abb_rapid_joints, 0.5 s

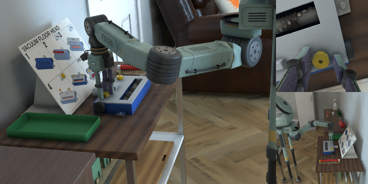R joints -62 96 79 104 -99 -99 154, 705 80 68, 0 0 -100, 30 95 0, 36. Torso joints 548. Base. Camera 123 1524 696, 28 -88 -38, -96 -27 -8
MoveAbsJ [-62.0,96.4,79.3,104.4,-99.0,-98.8,153.8], vmax, fine, tool0;
g_MoveTo 36.3;
Set_torso [548.2];
Set_base [0.0,0.0,0.0];

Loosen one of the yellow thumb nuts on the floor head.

MoveAbsJ [-61.9,96.3,79.2,104.4,-98.8,-99.0,154.5], vmax, fine, tool0;
g_MoveTo 0.3;
Set_base [0.0,-0.1,0.0];
